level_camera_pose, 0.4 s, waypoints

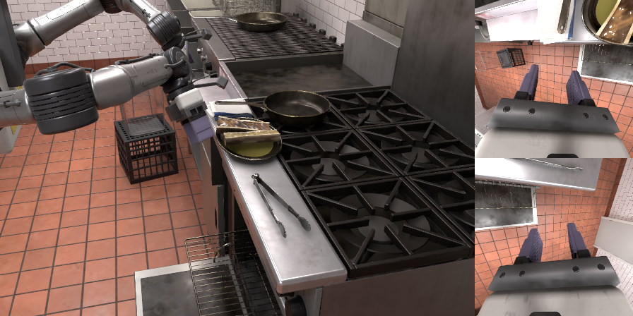R -86 485 936, 41 84 -36, 39 -51 -76, 46. L -155 461 1348, 29 83 48, 6 49 -87, 50. Base. Camera 1639, 0 50 86, 100 0 0
R479621484541584464539449424046 L461615587529583548506549413050 B500500500

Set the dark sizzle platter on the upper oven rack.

R480630497575557465540420456013 L463626588557553562494579439013
